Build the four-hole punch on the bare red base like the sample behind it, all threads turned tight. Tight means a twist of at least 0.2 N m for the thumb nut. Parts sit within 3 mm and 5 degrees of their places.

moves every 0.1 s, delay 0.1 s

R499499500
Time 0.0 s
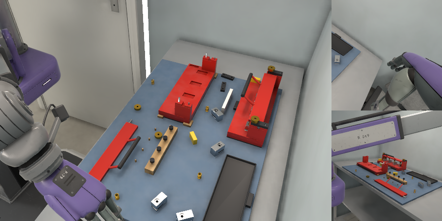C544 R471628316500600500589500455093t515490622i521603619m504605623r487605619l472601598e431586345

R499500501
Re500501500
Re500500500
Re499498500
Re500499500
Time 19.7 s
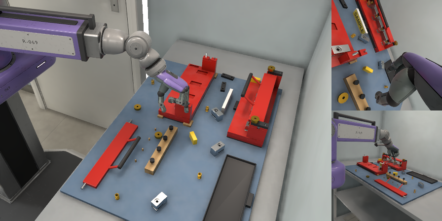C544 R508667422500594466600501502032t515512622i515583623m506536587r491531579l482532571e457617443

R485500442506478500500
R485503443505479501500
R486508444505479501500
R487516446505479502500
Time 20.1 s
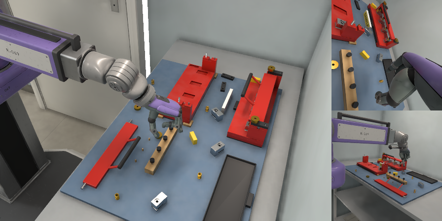C544 R503668399508596474595500531032t515512622i515583623m506536587r491531579l482532571e451617414

R488522446505480502500
R488526447504480502500
R488528449504481503500
R489526455503483503500
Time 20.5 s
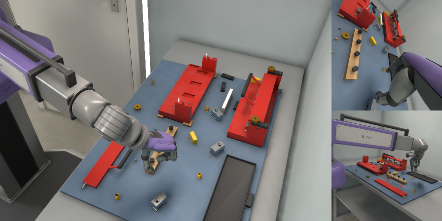C544 R499677377512598484582499557032t515512622i515583623m506536587r491531579l482532571e452624385

R490524461502485503500
R493517474501490502500
R496512487501495501500
R499505497
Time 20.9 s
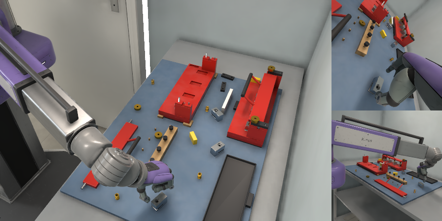C544 R496686363511599489571500571032t515512622i515583623m506536587r491531579l482532571e455632364

hold
R499499500
hold
hold
R501502500
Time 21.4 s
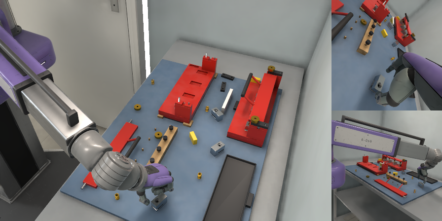C544 R495687363511599490570500571032t515512622i515583623m506536587r491531579l482532571e455634363

R502506499
R503512498500499500500
R502516498
R501514499
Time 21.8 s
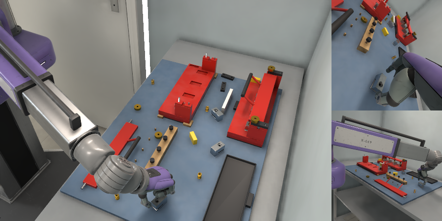C544 R496691362511599490570500572032t515512622i515583623m506536587r491531579l482532571e456636362

R500510500
hold
hold
hold
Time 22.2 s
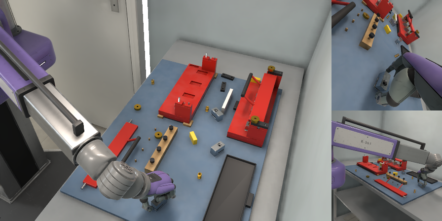C544 R497695362511599490570500572032t515512622i515583623m506536587r491531579l482532571e457640362

R499499500500499500500t500502500
Rt500505500i500497500
hold
Ri500497500
Ri500496500
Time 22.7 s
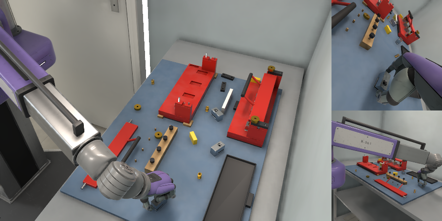C544 R497695362511599490569500572026t515517622i515580623m506536587r491531579l482532571e457640362

Ri500496500
Rt500501500i500496500
R499499500500501500500t500502500i500495500
Rt500502500i500499500
Rt500503500
Rt500501500i500496500r500500499
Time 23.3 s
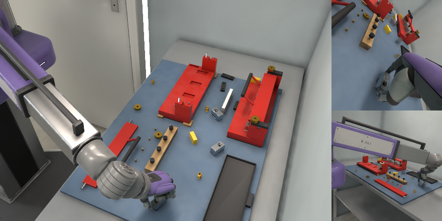C544 R497695362511599490570500572022t515519622i515576623m506536587r491531579l482532571e457640362

Rt501509498i501487499m500499498r500500497l501500499
Rt501517496i502479497m500498496r500499496l501499497
Rt502523493i503475494m500498496r500499496l502499496
R499499500500499500500i503476495m500498496r500499496l502499496
Rt502525493i503475495m500498496r500499496l502500496
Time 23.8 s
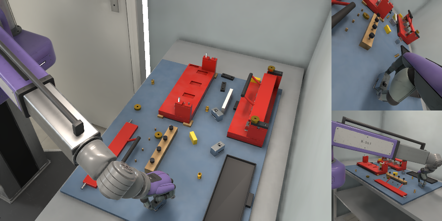C544 R497695362511599490570500572019t515519622i515572623m506535583r492530575l483531567e457640362

R499499500500500500500m500499496r500499496l501499496
Ri503475494m500499496r500499496l501499496
Rm500499496r500499496l501499496
Rt502524493m500499496r500499496
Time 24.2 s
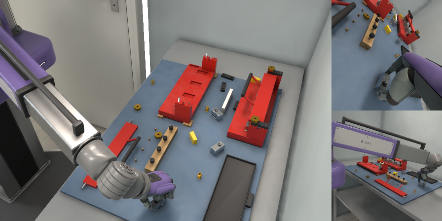C544 R497695362511599490569500572018t515519622i514572623m507533578r492529571l484530562e457640362

Rm500499496r500499496
Rm500499496r500499496l500501499
R499498501
R500495503500501500500m500500497r500500496l500501499
R501490506500502500500
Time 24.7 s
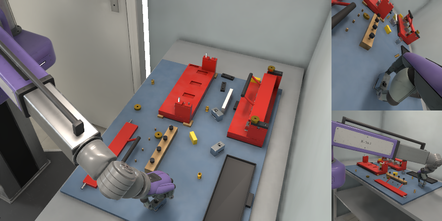C544 R497695362511599490569500572017t515519622i514572623m507532572r492528567l483530558e457640362

R504481517500506500500
R507474530500509499500
R510470542500513499500
R511469549500515500500
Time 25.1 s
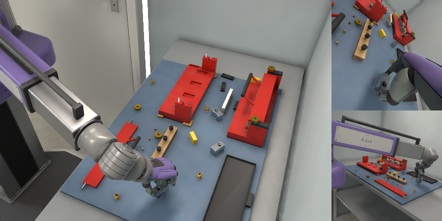C544 R499687371510599489576500565017t515519622i514572623m507532571r492528565l483531557e456634369

R512469551500516500500
R512469552500516499500
R513469551500516499500
R513470551500516499500
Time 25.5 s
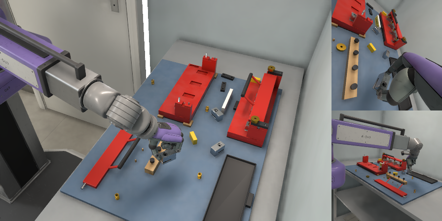C544 R504675392507599486589500546017t515519622i514572623m507532571r492528565l483531557e456624392

R513471552501516499500
R512473552501516499500
R513480553501517500500t501524493m500501499r500501498
R514486555500517500500
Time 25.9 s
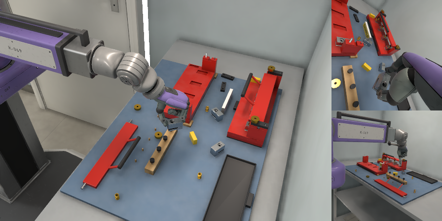C544 R509664413504599485597500525017t515519622i514572623m507532571r492528565l483531557e457615416

R514493558500518500500
R514497559501518499500
R514499559501519499500
R514500557501518499500
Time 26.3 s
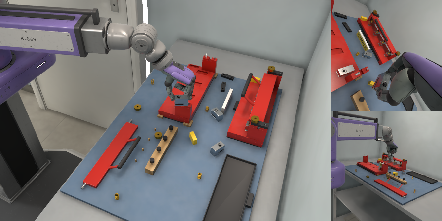C544 R514662434500599485600500503018t515519622i514572623m507533570r492529565l483531557e461612441

R514504555501517499500
R513512551501516500500
R511525544500515500500
R509536537500513500500
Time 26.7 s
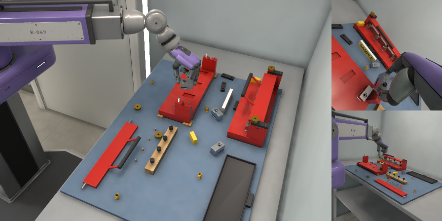C544 R520664457497599485598499478018t515519622i514572623m507533570r492529565l483531557e468614464

R507540531501510500500
R506538525501508499500
R504529517501505499500
R501517509500503500500
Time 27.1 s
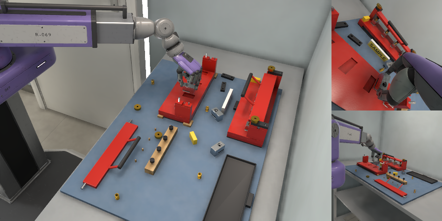C544 R524682471495599486593499462018t515519622i514572623m507533570r492529565l483531557e474627479

R499506502
R499500500
hold
hold
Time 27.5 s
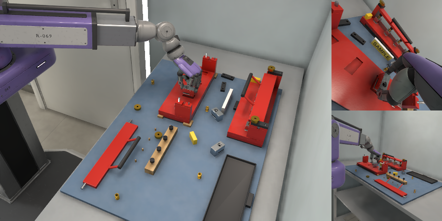C544 R524685473495599486592499461018t515519622i514572623m507533570r492529565l483531557e475631482

hold
R499500500497500500500
R499501501493500500500
R500501502490501500500t500524493r499500498
R500501502491501500500
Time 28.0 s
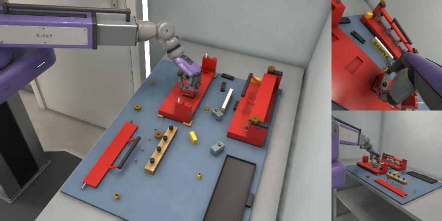C544 R524686473495598480592497461018t515519622i514572623m507533570r492529565l483531557e475632484

R499502501494500500500
R499502500
R499501499
R499501499
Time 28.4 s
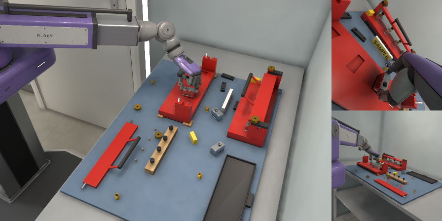C544 R524687473495596473592494461018t513519622i514572623m507533570r492529565l483531557e476635488

R498500501
R498500503
R498500502502500500500
R499500499504500500500t503525493
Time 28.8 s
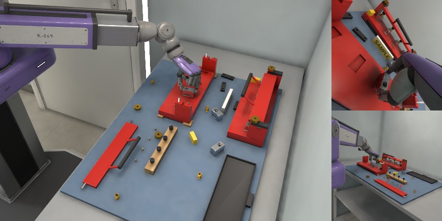C544 R524688474495596473592494461018t513519622i514572623m507533570r492529565l483531557e475635488

R499500498505500501500
R499501497505500501500
R499501496507500500500
R499501495508500500500
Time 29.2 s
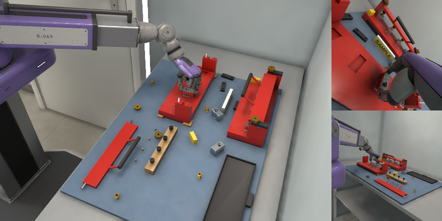C544 R524689474494598480592498460018t514520622i514572623m507533570r492529565l483531557e476635486

R500500496506500500500
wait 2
Rt502519496i503481497l500501500
R499500499500499500500t501506499i501494499r500500499l501500500
Rt500499500i500501500r500500501l500500501
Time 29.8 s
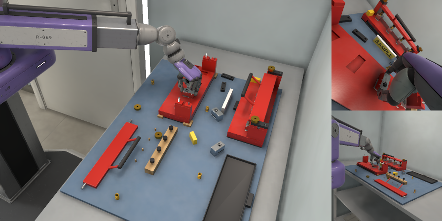C544 R524689473494599486592500460018t514519622i514572623m507533570r492529564l483531557e476634482

R499499499500501500500r500500501l500500501
R499494499t500499500
R499488500i500501500r500500499
R499484500t500498500i500502500
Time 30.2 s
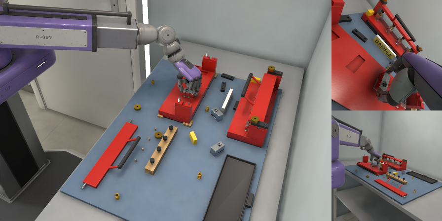C544 R524689473493599486592500460021t514517622i515574623m507533570r492529565l482531557e476634482

R499485500t500495500i500507500m500500504r500500503l500500502
R499490499t500494500i500508500m500501506l500500508
Rm500502511r499502509l500500506
Rt501498500m500501506l500501508
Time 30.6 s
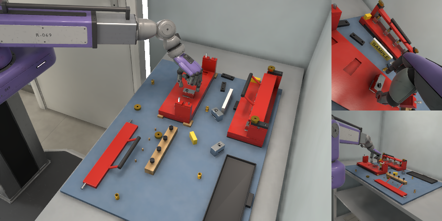C544 R524683473494599486592500460028t514513622i515581623m507533573r492529568l482531560e476630482

Rt501500500m500500507r499502506
Rm499501506r500501503l500502504
R500498499t500502500m499502506r500501503l500501504
R501495498501501500500t501507499i501495500m500502502r500500501l500500502
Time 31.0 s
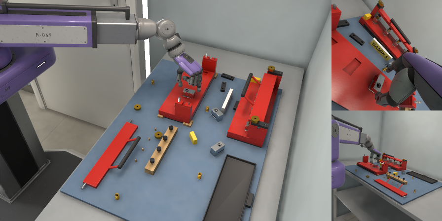C544 R524683473493599486592500460032t515511622i515583623m507534583r491531576l482532567e476629482

R505493494502505499500t500501500i501500500m500502502r500500501l500500503
R512493487504510498500t500503500i500498500m500501501l500500501
R521495478505516496500t500497500i500502500l500501501
R528498470507523495500
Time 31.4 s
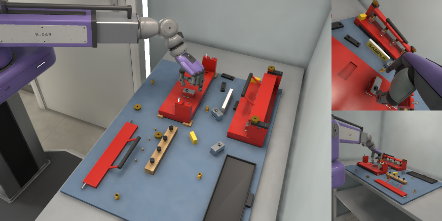C544 R526681470494599489589501454029t515515622i516582623m506536586r491531578l482532570e479628480

R532502467508526493500t500497500
R533505465507528492500
R530508468506526492500
R525512474504521493500
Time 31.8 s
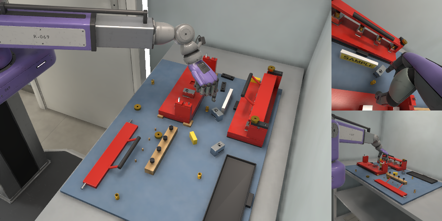C544 R539682458501600501567500426032t515512622i516583623m506536586r491531578l481533570e493629472

R517513481503514495500
R509510490501508497500
R503505496
R500501499500501499500
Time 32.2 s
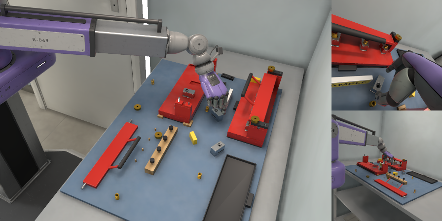C544 R548687450508600505549500413032t515512622i516583623m506536586r491531578l481533570e502634468

hold
hold
R499502500
R499507500500499500500
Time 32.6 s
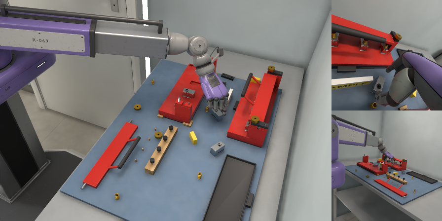C544 R548688450509599505549500413032t515512622i516583623m506536586r491531578l481533570e502635468

R499512501500498500500
R499515501500497500500
R499514500
R499509499
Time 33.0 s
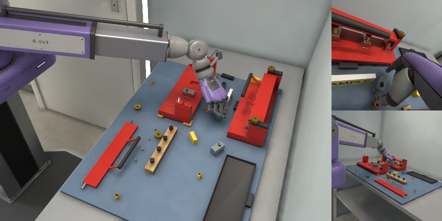C544 R548692451509599505551500414032t515512622i516583623m506536586r491531578l481533570e502639468

hold
R499500500
hold
hold
hold
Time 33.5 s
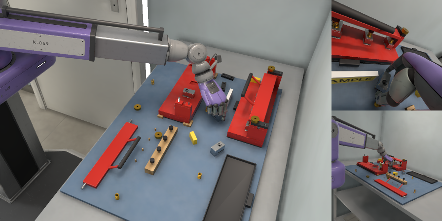C544 R548695451509599505551500414032t515512622i516583623m506536586r491531578l481533570e502641468

Rt500503500i500497500
R499499499500499500500t500505500i500495500
R499499499500500500500
Ri500495500
Ri499495500
R499499500500499500500i499495500
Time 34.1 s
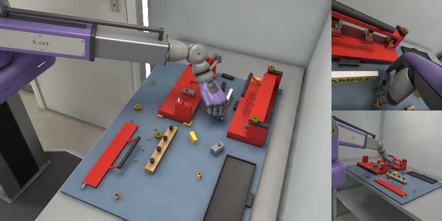C544 R548695451509599505551500414024t515517622i516577623m506536586r491531578l481533570e502641468

R499499500500500500500t500501500i499500500
Rt500503500i500501500
hold
Rt500501500
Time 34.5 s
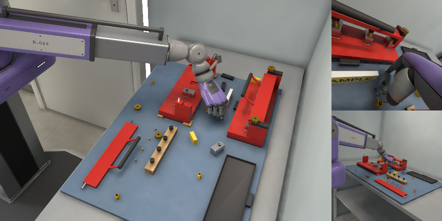C544 R548695451509599505551500414022t515518622i515576623m506536586r491531578l481533570e502641468

Rt500507499i501487499m500499499r500500498l501500500
Rt501516496i502478497m500498496r500499496l501499497
Rt502523493i503473494l502499496
R499496500i503476495m500498496r500499496
R499492500t502525493i504475495m500498496r500499496l502500496
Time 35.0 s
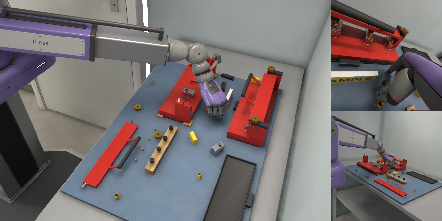C544 R548695451509599505551500414019t515519622i515572623m506535584r491531576l482532568e502641468

R499484500t502525493m500498496r500499496l501499496
R499474500m500499496r500499496l501499496
R498468505500498500500m500499496r500499496l501499496
R496469515500495500500m501499496r500499496l501500496
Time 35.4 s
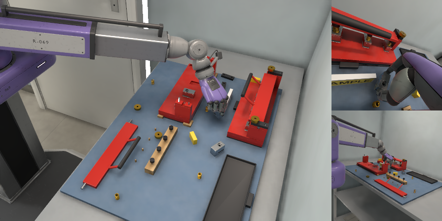C544 R548690451509599505551500414018t515519622i516572623m506533579r492529572l483531562e502636468

R495477529500491499500m501499496r500499496
R493488542500487499500m500499496r500500496l500500498
R492495551500485500500
R491497555501483500500m500500497r500500496l500500499
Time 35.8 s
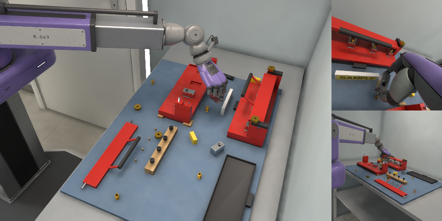C544 R547681461508599506561500421017t515519622i516572623m507532574r492528567l484531558e498629475

R491498556501482500500
R491498555501482500500
R491499555501483500500t504524493i502476494m500501498
R491499554501483499500
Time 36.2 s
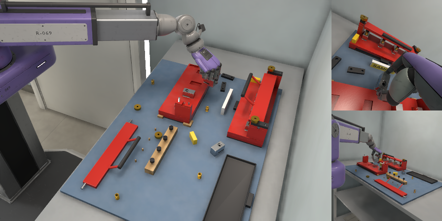C544 R543681484506599508578500438017t515519622i516572623m507532571r492528565l483531556e492629489

R492502550501484499500
R494507542501487500500
R495509530501491500500
R497508516501495500500
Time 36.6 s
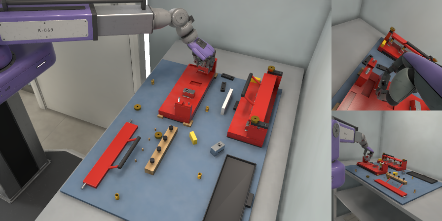C544 R540682505505599509590500456018t517519622i515572623m507533570r492528565l483531556e487630501

R498505506501497500500
Rt501524493r500501498
hold
hold
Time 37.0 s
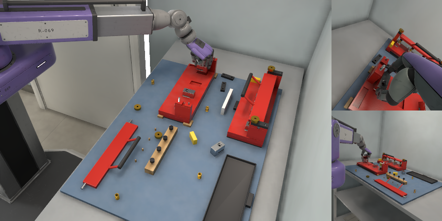C544 R540685510504599510592500461018t517519622i515572623m507533570r492528565l483531556e487632503

hold
hold
R499498499
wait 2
R499499498502500497500t500524493
R498499497503499494500
R497500496504499492500
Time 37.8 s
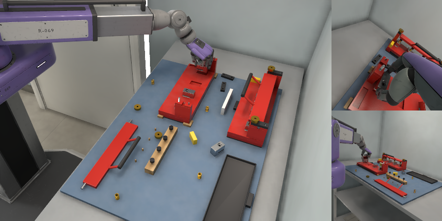C544 R540685509505599511592499461018t517519622i515572623m507533570r492529564l483531556e486633502

R497500497505499492500
R497501498
R498501499
R499501499
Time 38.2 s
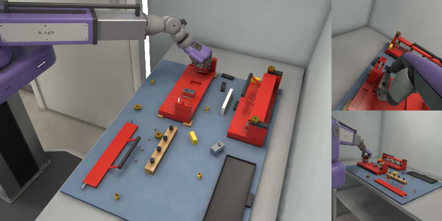C544 R539686509514597517592493462018t515519622i515572623m507533570r492529564l483531556e481636499

R499501499
R497500498
R496500498
R497500499499500501500
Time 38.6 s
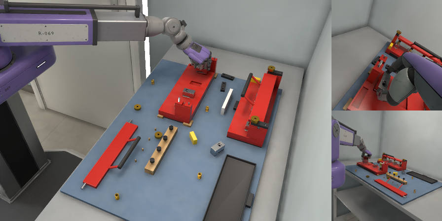C544 R539687508514597517592493462018t515519622i515572623m507533570r492529564l483531556e481636499

R499500500498500502500
R501500501497500503500
R501501501497500504500
R503502502496500506500
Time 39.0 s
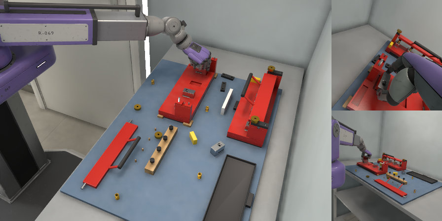C544 R538688508512598515592494462018t515519622i515572623m507533570r492529564l483531556e482636500

R503502502495500506500
R502501502496500504500
hold
Rt504524494
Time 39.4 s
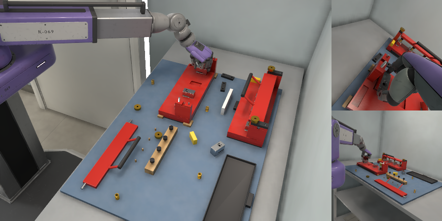C544 R539688509505599509593499462018t514519622i515572623m507533570r492529564l483531556e486635503

hold
hold
R499498499
R499495499
